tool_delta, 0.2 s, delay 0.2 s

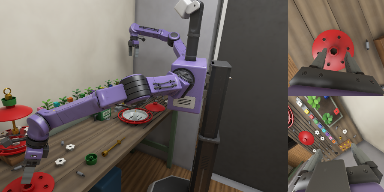R -80 209 1617, -1 100 0, -54 0 84, 94. L -396 513 542, -31 94 -14, -43 0 90, 56. Base. Camera 1381, 2 33 94, 100 -5 0

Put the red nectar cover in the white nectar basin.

R500500500 L500494516500500500500 B500500500
